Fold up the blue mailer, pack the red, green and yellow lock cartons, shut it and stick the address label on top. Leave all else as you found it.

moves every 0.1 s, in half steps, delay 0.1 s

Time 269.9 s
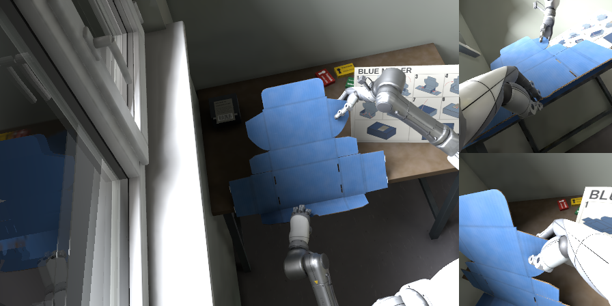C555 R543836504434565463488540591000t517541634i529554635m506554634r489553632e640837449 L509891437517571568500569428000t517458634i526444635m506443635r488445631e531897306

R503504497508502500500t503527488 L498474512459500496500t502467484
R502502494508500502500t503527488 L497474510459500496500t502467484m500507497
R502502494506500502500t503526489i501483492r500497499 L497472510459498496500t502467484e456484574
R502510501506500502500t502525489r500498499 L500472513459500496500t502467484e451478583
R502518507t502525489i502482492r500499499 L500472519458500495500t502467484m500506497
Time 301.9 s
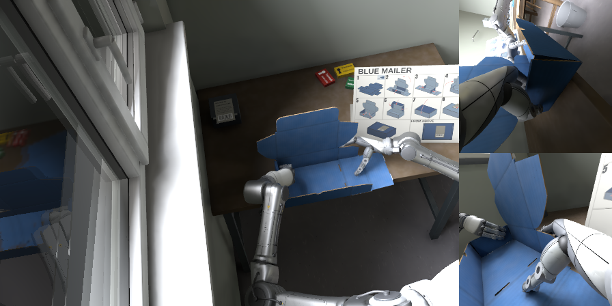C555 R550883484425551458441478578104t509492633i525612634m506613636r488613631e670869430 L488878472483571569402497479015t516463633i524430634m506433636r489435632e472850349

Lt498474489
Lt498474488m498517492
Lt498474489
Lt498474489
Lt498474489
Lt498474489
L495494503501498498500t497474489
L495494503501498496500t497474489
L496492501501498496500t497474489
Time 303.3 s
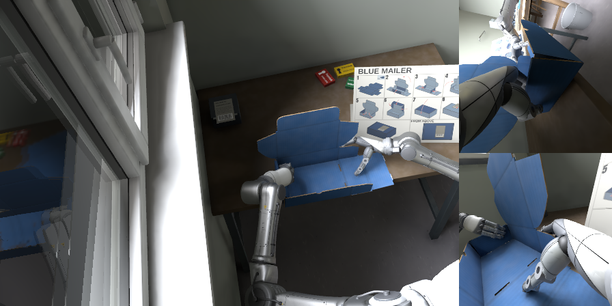C555 R550883484425551458441478578104t509492633i525612634m506613636r488613631e670869430 L488877472487571569402502479014t516463633i525431634m506433636r489436631e472850349

Lt496472488i498512496
Lt496473488i498510496
Lt496472488i499511496m499519492
Lt496472488
L498496501t496472488i499509497
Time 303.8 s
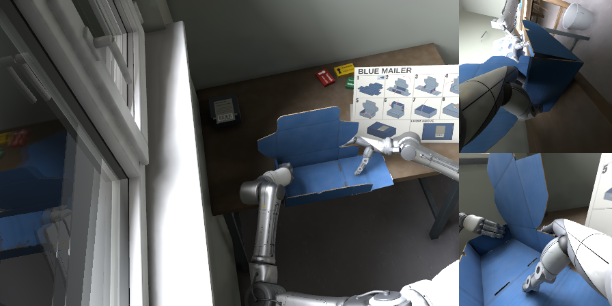C555 R550883484425551458441478578104t509492633i525612634m506613636r488613631e670869430 L488876472488571569402504479010t517462633i524435634m506436636r489436631e472850349

Lt495472488m501518491
Lt495472487
L498494501t495471487m501518491
L498492501t495471487i499508497r500505498
Lt495472488
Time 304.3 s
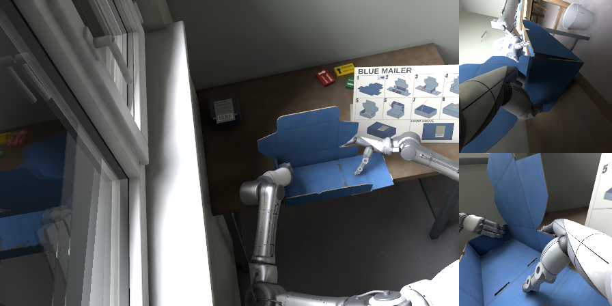C555 R550883484425551458441478578104t509492633i525612634m506613636r488613631e670869430 L488876472488571569402504479009t517461633i524437633m507437636r489436631e472850349

Lt494472487
L498494501t494472487
L498492501t494472487
Lt494472488
Lt494472488
Lt494472488
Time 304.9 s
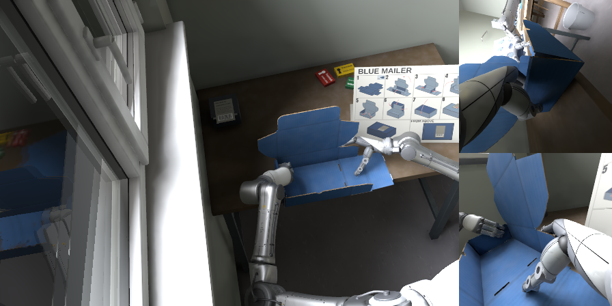C555 R550883484425551458441478578104t509492633i525612634m506613636r488613631e670869430 L488876472488571569402504479009t517461633i525437634m508437636r489436631e472850349

Lt494472488
Lt493472488i499507498
Lt493472488
Lt493472488
L498496501t493472487m497519490
L499508502498498512500t493472487
L501524502496498526500t493472487
L501526502498500527500t493472487r500504499
L501520502498500520500t492471487r500502500
L501518502497498516500t492476490i500504498m500516492r500500501
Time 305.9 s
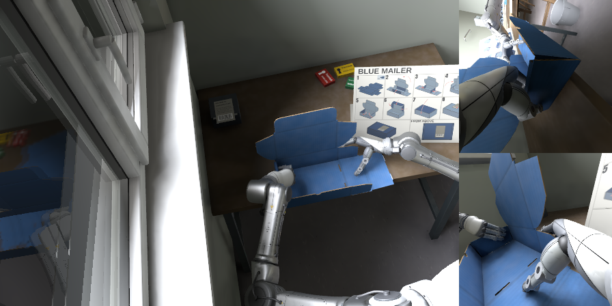C555 R550883484425551458441478578104t509492633i525612634m506613636r488613631e670869430 L487880472477569568403489479008t517462633i524437634m505439635r489440630e472850349

L503516503498498514500t492476491i500504499r500501500
L501520502496500513500t493472488i500506498
L499522502496500511500t494468486i499507498m501516492r500503499
R497530497i500499501 L499522502t494468486
Lt493468486
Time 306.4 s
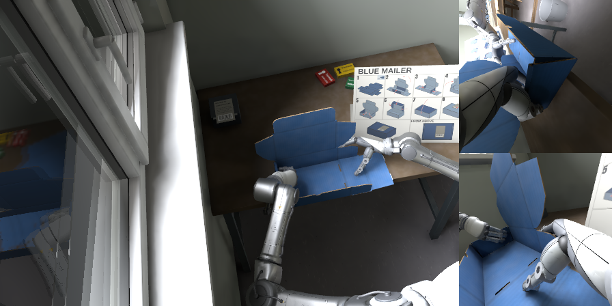C555 R550883484425551458441477578104t509493633i525613634m506613636r488613631e670869430 L488881472469567568405477479008t516463634i524437633m502441634r488442630e473850350

Lt493468486m504514493
Lt493468486
Lt492468486
Lt492469486m498513494
R499530498i499498500 Lt492469486i500503499m497512494
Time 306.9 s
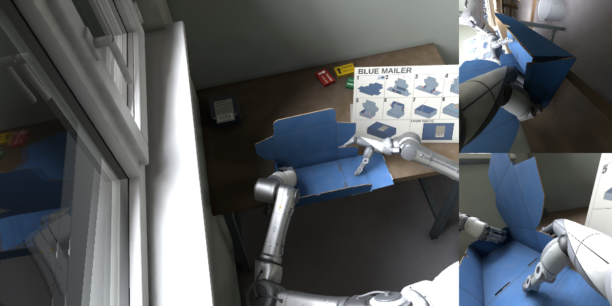C555 R550883484425551458441477578104t509493633i525613635m506613636r488613631e670869430 L487881472469567568405477479005t517462633i524440633m508442634r489443629e473850350

R499524498t501506501i500499500m500497499r500497500 Lt492469486
R499514496t501509501m500493500r500493500 Lt492469486m499513493
R501502496t502512501i500501500m500491500r500490500 Lt492469486
R501492498t502513501m500490500r500489500 Lt492469486
R512478502508500507500t501506500m500490500r500495500 Lt492469486
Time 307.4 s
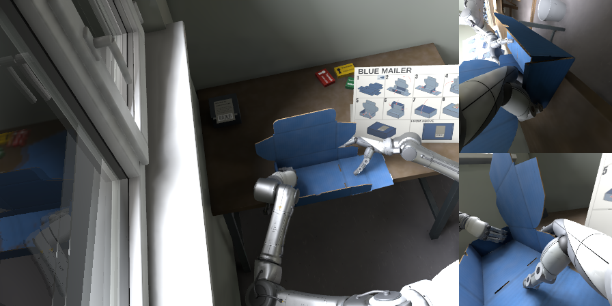C555 R551883484425552459441475577089t511503634i525613635m506603635r488602631e671870429 L487882472469567567405477479004t517462633i524440633m504442633r489443629e472850350

R533466508506502502500t501503500m500495500r500495500 Lt492469486m501513494
R557466513500506492500t500503500i500498501m501500500r500501500 Lt492469486
R568468510495510482500t501514500i500492502m500498500r500501500 Lt492469486
R573472508492514472500t501524498i500486503m500495499 Lt492469486m500513494
R573474508491514468500t500497500i501503499m500499500r500498500 Lt492469486
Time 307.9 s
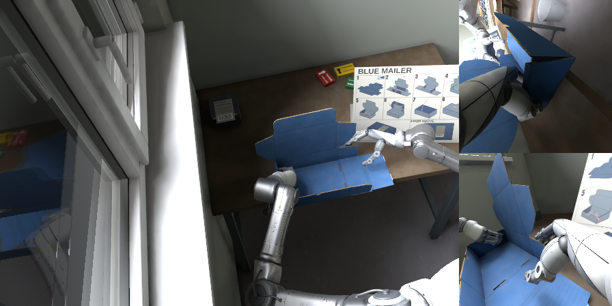C555 R563876487427557463444480580072t512513634i524605637m507598635r488600631e680867430 L487882472469567567405477479005t517462633i524440633m506442634r489443629e472850350

R565472501495514469500t499498500i501508498m500499500r500499500 L502510499498498501500t492469486
R547468489501516471500t498485500i501499497r500496500 L502506499497498503500t492469486
R524466470510516474500i500493499 L502502499496500505500t492469486i500503499m499513494
R500462452518514476500 L502500499t492469486
R478460435524516478500i500496499 L496500501499502502500t491469486
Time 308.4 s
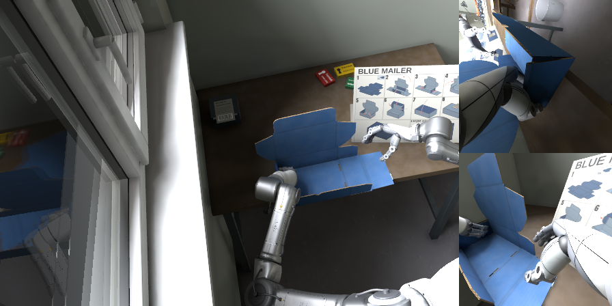C555 R576869484440576475453493588074t512507634i525599636m507596635r489597631e690862431 L487881472467567567406474479005t517461633i525439633m505442634r489443629e472850350

R462460419526520477500 L487500502499506502500t491470486m501514493
R453470416524520476500 L485506502499508502500t491470486
R448480425522518475500 L489516501t491471486i499506498
R443490434520516475500 L496522499t491471486m499514493
R440496437519516472500 Lt491471486m499513493
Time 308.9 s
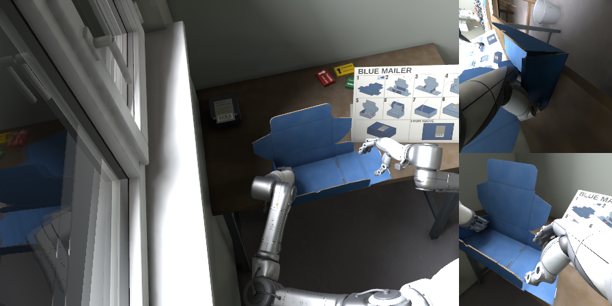C555 R565861465457590504468480593073t511506634i525595635m507596635r488596631e671866432 L486882473470566569405473484005t517460633i525438633m506441634r489443629e472848351

R439502439517518472500 Lt491471486
R439502439517518472500e384482510 Lt503470487i498511496m500510497
R452512452514520475500 Lt503470487
R477526474506524481500 Lt503470487m499510496
R504544495497528489500 Lt503470487
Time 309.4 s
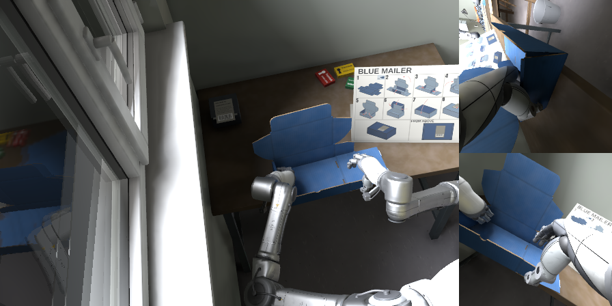C555 R554863453478595522479474594073t511506634i525595635m507596635r489596631e648864433 L486882473470566569405474483004t517460633i524438633m507441635r489443629e472848351

R520556510492532493500 Lt503470486
R526562516489534495500 Lt503470487
R528562519489534495500e494522477 Lt503470486
R522548515493528496500e496514484 Lt503470486
R510524507497514497500 Lt503470486
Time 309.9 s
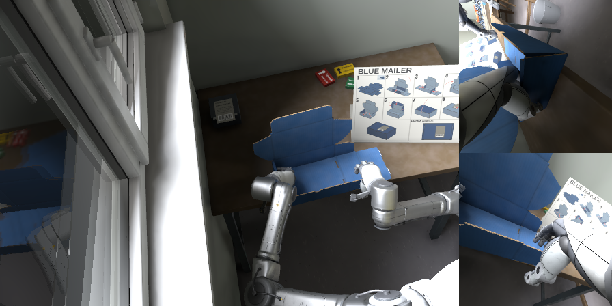C555 R560879456491598519509482598073t511506634i525595635m507596635r489596631e643870426 L486882473470566569405473483004t517460633i524438633m506441635r489443629e472849351

Lt503470486
Lt503470486
Lt503470486
Lt503470486
Lt503470486
R499500502 Lt503470486
Lt503470486
Lt503470486
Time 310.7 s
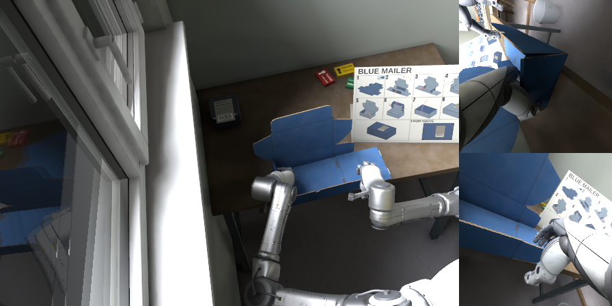C555 R560879457492598518510482598073t511506634i525595635m507596635r489596631e642870426 L486882473470566569405473483004t517460633i524438633m506441635r489443629e472848351

R500500500 Lt503470486
Lt503470486
R498500499500498500500 Lt503470486
R490502497496486501500 L498512499t503470486
R485506493492472500500 L498506499t503470486
R483506493490466499500 L498504499t503470487
R481504492490464499500 L498500499t503470486
R481504492489466501500e520488517 Lt503470486
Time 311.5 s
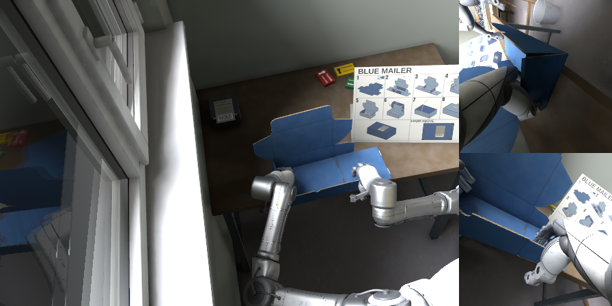C555 R557881455490599512493487599073t511506634i525595635m507596635r489596631e645870427 L485882473470567568405473484004t517460633i524438633m506441635r489443629e472848351

R482506490491468501500 Lt503471487i499512495
R483508480494476500500 Lt503471487
R485510468496486501500 L501502498500500500500t503471487m499511495
R488508463498496501500 L499502498500504500500t503471486
R492502466500504500500 L497500495500510500500t503471486
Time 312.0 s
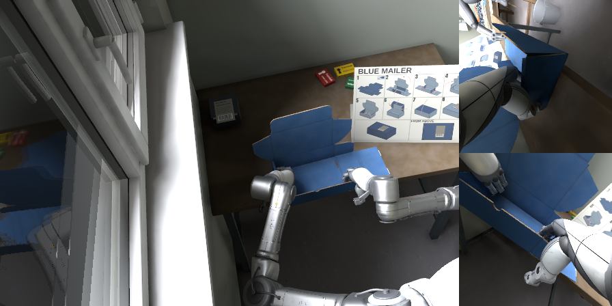C555 R552883451489599502470494595073t511506634i525595635m507596635r489596631e647869429 L485881473470567568405474484004t517459633i524437634m506441635r489443629e471848351

R492500470500508500500e479500494 L495502494499512502500t503471487
R491500474500510500500e480492502 L495502494499514502500t503471487
R491498476500510500500e480490504 L497502495498514499500t503471487
R490498478500508500500e480492502 L497504497498512499500t503472487
R496498486e487494502 L499512498t503472487i498513495
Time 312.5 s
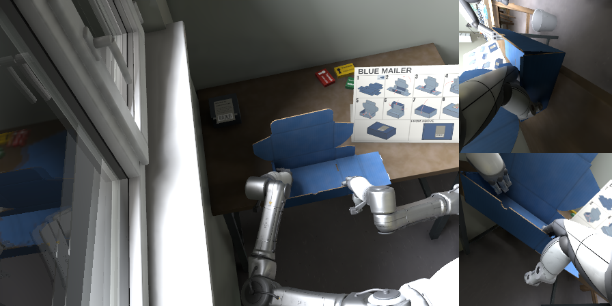C555 R549883443489599503477494597074t511506634i525596635m507596635r489596631e641868427 L484881472478567571404474495004t517459633i524437634m506441635r489443629e470845351

R501498496500504500500e496494505 L501520498499502502500t503472487
R514492517502512501500e505486516 L501522498t503472487
R526488537506520500500e509486517 Lt503471487
R534488546510526501500e512494510 L501520498t503471486i499512495
R538494545512530502500e510500503 Lt503471486
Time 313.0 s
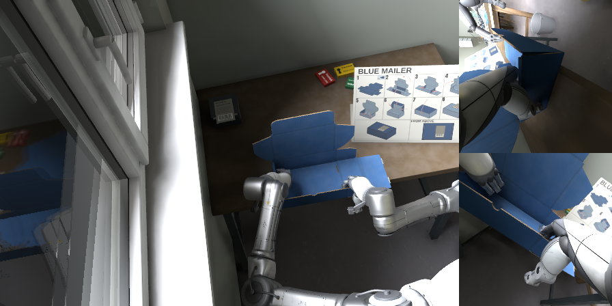C555 R552881446489599508488491599073t511506634i525595635m507596635r489596631e642866430 L484882472479566572404473497004t517459633i523437633m505441635r489443629e470846351

R541496544513532500500 Lt503471486
R540498541511530499500 Lt503470486
R525498527506520500500 Lt503470486
R509500511 Lt503470486
Lt503470486
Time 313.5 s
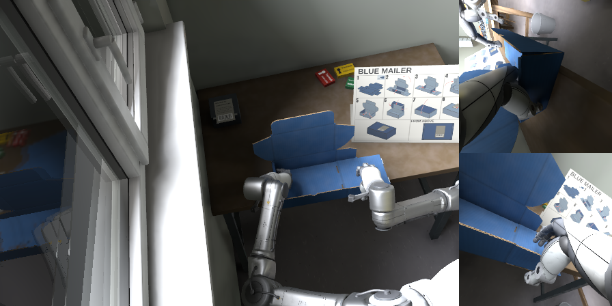C555 R560881456491598518510483598073t511506634i525595635m507596635r489596631e644867430 L484882472479566572404473497004t517459633i523438633m505442635r489443629e470846351

R500500500 Lt503470486
R499500504 Lt503470486
R497502524500502500500 Lt503470486
R494506548500506500500 Lt503470486
R486506560500506500500e491478516 Lt503470486
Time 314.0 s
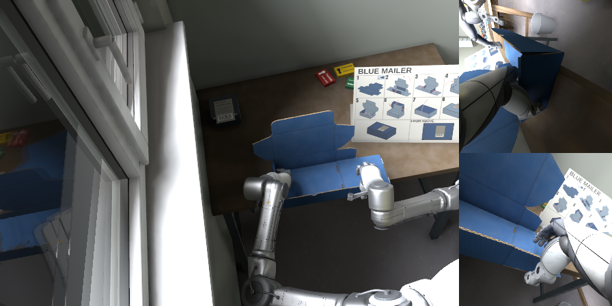C555 R560881460492598518512483598073t511506634i525595635m507596635r489596631e643866431 L484882472479566572404473497004t517459633i523438633m505442635r489443629e470846351

R478506558500504500500e486474519 Lt503470486
R470502551 Lt503470486
R459502540500496500500t500503501 Lt503470486
R449500524498486501500 Lt503470486
R452500512495476503500t501504501 Lt503470486
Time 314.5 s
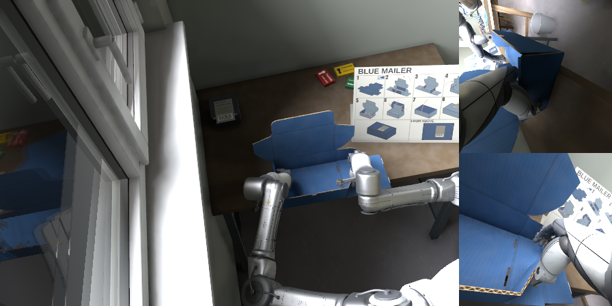C555 R553882472493598518513483598075t511504633i525595635m507596635r489596631e639860434 L484882472479566572404473497004t517459633i523438633m505442635r489443629e470846351

R502498513491470501500 Lt503470486
R556496521487468500500e588494527 Lt503470486
R583496530487466502500e613492528 Lt503471486
R581496535487466502500t500499499e610488523 Lt503470486
R573498541487466502500e601482519 Lt503470486
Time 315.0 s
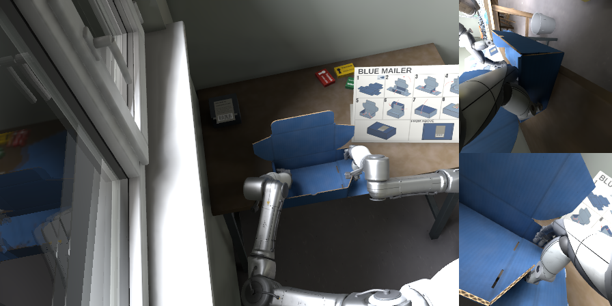C555 R557882477489599507487492599072t512508634i525595635m507595635r489596631e651858439 L484882472479566572404473497004t517459633i523438633m505442635r489443629e470845351

R561498548489466501500 Lt503470486
R533504550491468501500t500499500 Lt503470486
R501510544496472501500i500501500 Lt503470486
R475510513498482501500 Lt503470486
R467510479 Lt503470486
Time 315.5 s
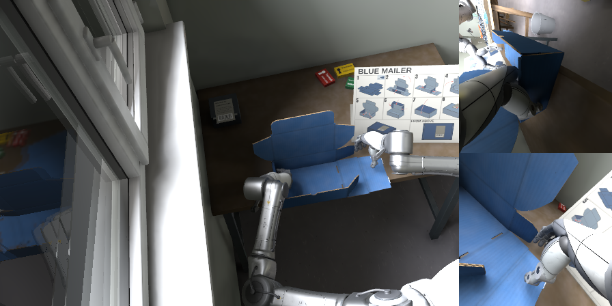C555 R568883488488599495458500591073t511506634i525595635m507595635r489596631e668852443 L484882472479566572404473497004t517459633i523438633m505442635r489443629e470845351

R475508453 Lt503470486
R485508439504502501500 Lt503470486
R475508440507506504500 Lt503470486
R455506449509512505500e459524483 Lt503470486
R440504463508520502500i500498500 Lt503470486
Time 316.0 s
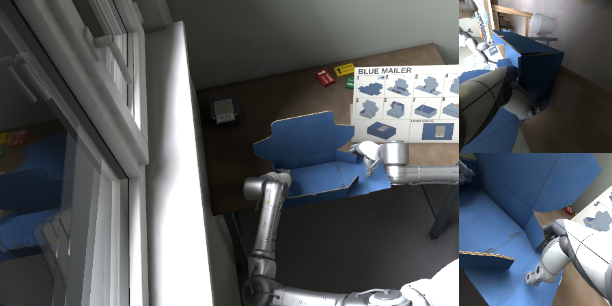C555 R561885477486599497458497590074t511506634i525597635m507595635r489596631e664857440 L484882472479566572404473497004t517459633i523438633m505442635r489443629e470845351

R437502474504526501500 Lt503470486
R457502485502518501500 Lt503470486
R483500495i501501500 Lt503470486
Lt503470486
Lt503470486
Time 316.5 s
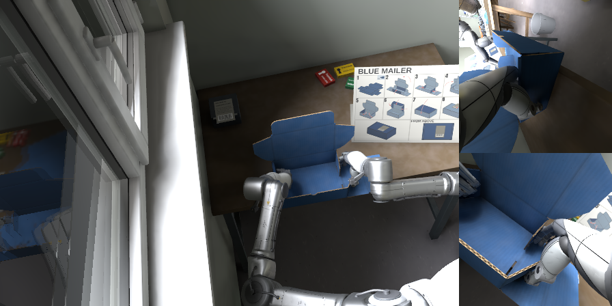C555 R550885471485599503472493596073t511506634i524595635m507595635r489596631e651860437 L484882472479566572404473497004t517459633i523438633m505442635r489443629e470845351

R496500501500502500500t500499500i501502500m500501500r500501500 Lt503470486
R482498499500508500500t499496500i501507500m500505500r500504500 Lt503470486
R466498496498516499500t499492500i501512500m500508500r500508500 Lt503470486
R458498493498518499500t498488499i501516499m500510500r500510500 Lt503470486
R456498493498520499500t498486499i501514499m500510500r500510500 Lt503470486
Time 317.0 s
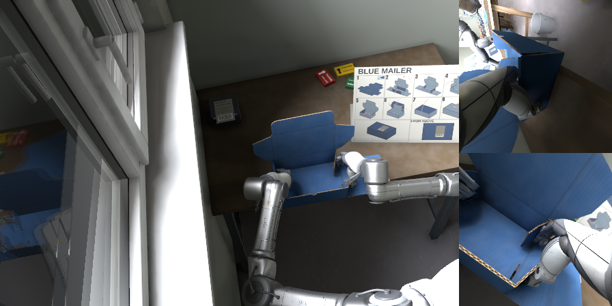C555 R547885471485599503477494597082t511502634i525599636m507600635r488600631e646860436 L484882472479566572404473497004t517459633i523438633m505442635r489443629e470845351

R454496494500520500500t498489498i501512497 Lt503470486
R456496495500518500500i501508498m500503500e436486491 Lt503470486
R460498494498516499500e446484492 Lt503470486
R466498496498512499500m500502500 Lt503470486
R469498499498508499500t500499500i501503499 Lt503470486
